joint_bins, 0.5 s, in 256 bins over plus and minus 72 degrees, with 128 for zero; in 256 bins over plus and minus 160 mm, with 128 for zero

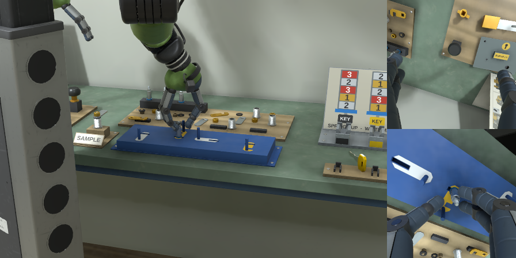R joints -43 -27 100 -38 -67 -94, 263 -123 56, -6 3 -100, -87 50 7, 19, tips 0 -19 145, 12 17 147, -12 17 146. L joints 14 -30 130 -31 -110 -77, 243 296 216, 8 -12 -99, -57 81 -15, 126, tips 0 75 145, 12 -74 147, -12 -74 147. Torso joints 833. Base. Camera -737 -1037 552, 70 62 -35, 65 -76 -1

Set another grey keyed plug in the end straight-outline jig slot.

122 150 121 129 112 123 42 128 128 128 128 128 128 128 128 128 128 128 128 128 128 128 255 128 128 128 128 128 128 128 128 128 128 128 128 128
